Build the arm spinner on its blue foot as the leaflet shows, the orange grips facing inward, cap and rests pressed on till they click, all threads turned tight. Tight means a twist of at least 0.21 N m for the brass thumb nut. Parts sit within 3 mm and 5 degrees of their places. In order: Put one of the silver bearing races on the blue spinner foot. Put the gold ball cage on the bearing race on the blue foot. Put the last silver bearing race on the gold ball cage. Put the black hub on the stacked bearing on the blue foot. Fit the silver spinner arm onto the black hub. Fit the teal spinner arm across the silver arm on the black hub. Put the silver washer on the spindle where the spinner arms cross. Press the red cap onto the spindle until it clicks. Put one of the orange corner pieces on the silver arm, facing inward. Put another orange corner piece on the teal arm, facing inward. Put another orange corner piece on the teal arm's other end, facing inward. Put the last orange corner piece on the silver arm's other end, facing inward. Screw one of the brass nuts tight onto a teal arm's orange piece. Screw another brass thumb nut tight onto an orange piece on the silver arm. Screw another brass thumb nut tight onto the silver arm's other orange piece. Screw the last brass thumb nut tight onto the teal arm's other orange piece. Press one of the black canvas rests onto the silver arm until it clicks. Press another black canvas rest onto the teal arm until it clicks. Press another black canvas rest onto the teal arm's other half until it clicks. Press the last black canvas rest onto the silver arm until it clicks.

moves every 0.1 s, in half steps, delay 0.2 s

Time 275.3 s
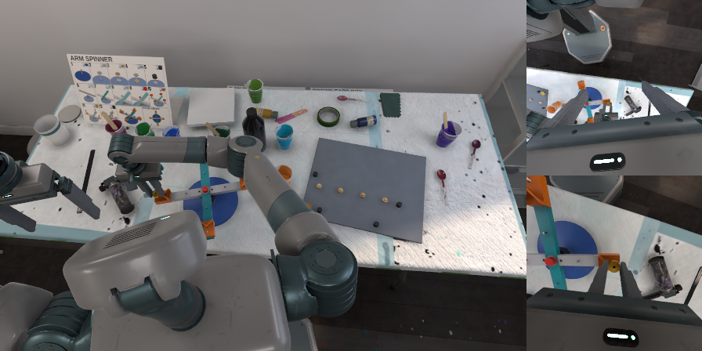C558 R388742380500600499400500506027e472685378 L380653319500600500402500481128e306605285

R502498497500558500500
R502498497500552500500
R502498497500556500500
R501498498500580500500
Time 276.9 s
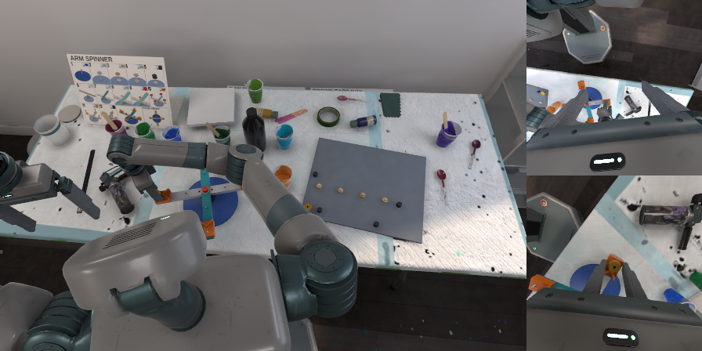C558 R388742380500600500444500583038e471689376 L380653319500600500402500481128e306605285

R503496499500348500500
R503498499498348499500
R503498499500346500500e497466510
R503498499500346500500
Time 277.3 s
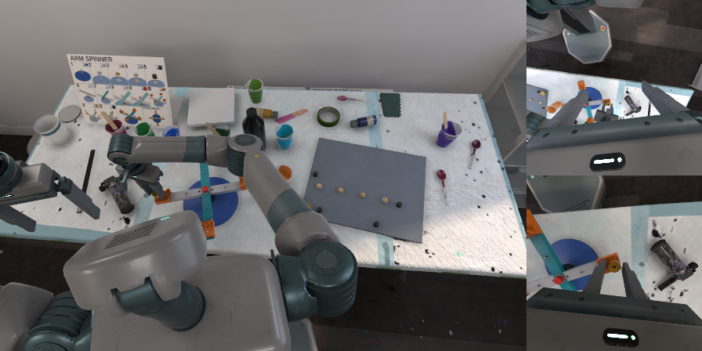C558 R388742380500600500402500520038e472683379 L380653319500600500402500481128e306605285

R503498499500346500500
R504498498500348500500
R504498498500348500500
R501496498500348500500e497472505
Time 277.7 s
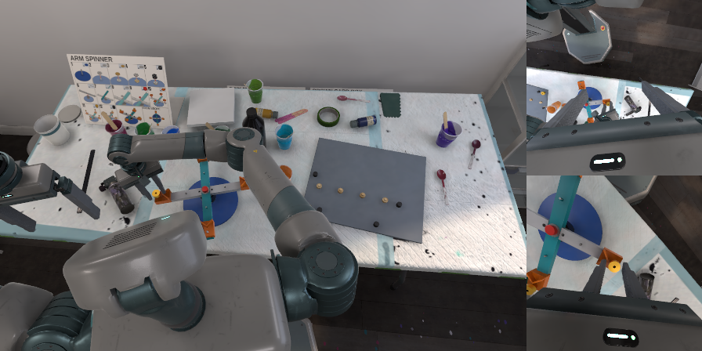C558 R388742380500600500425500434038e473677380 L380653319500600500402500481128e306605285

R501498498500346500500
R501498498500346500500
R501498498500346500500
R503496499500350500500
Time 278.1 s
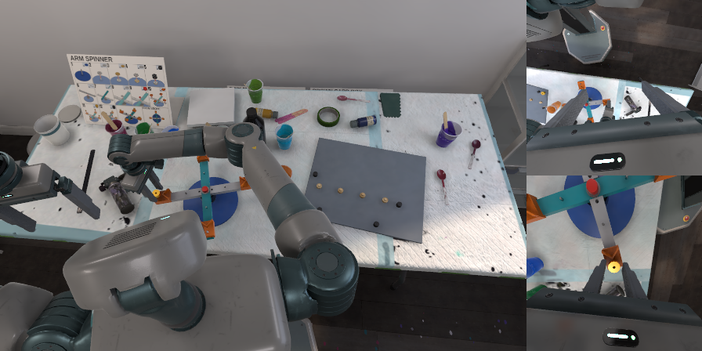C558 R388742380500600500496500400038e473674381 L380653319500600500402500481128e306605285

R503498499500352500500
R503498499500352500500
R503498499500350500500
R503496499500348500500
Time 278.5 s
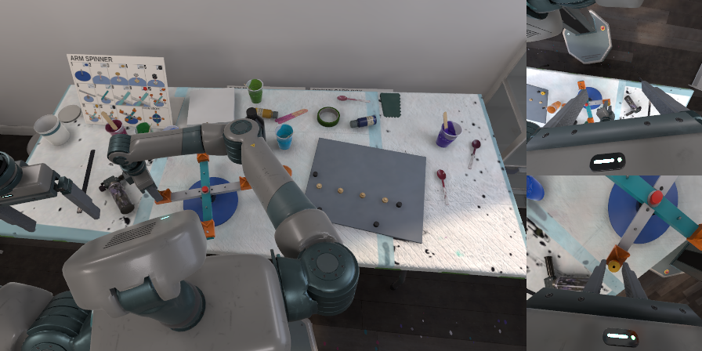C558 R388742380500600500569500428038e473671382 L380653319500600500402500481128e306605285

R502498497500346500500
R502498497500346500500
R502498497499346502500
R501496498499346502500
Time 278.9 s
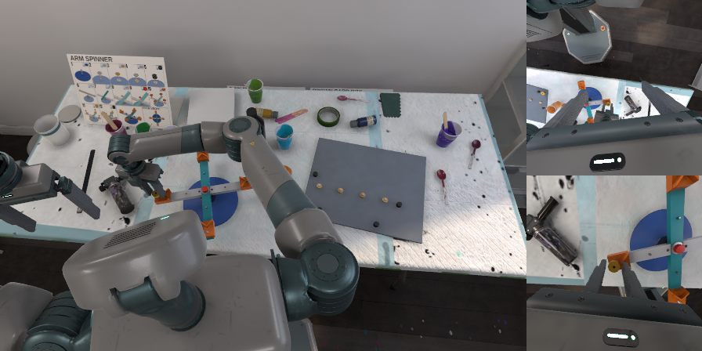C558 R388742380500600500600500490038e473670382 L380653319500600500402500481128e306605285

R503496499499348502500e501486503
R503498499500348500500
R503498499500352500500
R501498498500388500500
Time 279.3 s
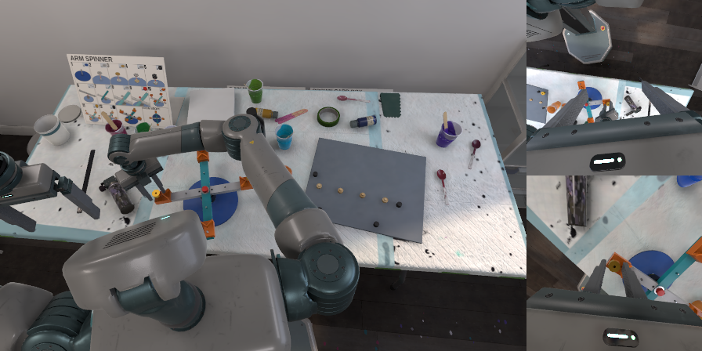C558 R388742380500600500568500573038e473667383 L380653319500600500402500481128e306605285

R501498498500432500500
hold
R504498498
hold
